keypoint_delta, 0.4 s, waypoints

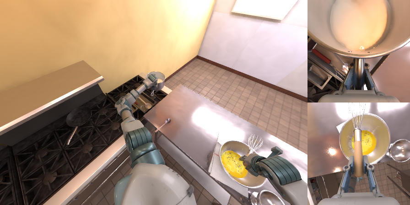R 470 598 80, 31 92 23, 59 0 -81, 21. L 2 747 746, 5 92 39, 99 0 -13, 0. Base. Head 64 52. Camera 1830, 0 79 61, 100 0 0

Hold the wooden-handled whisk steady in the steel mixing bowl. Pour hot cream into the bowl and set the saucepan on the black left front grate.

R501499498511501484486501518 L507566527492492519483492514 B500500500
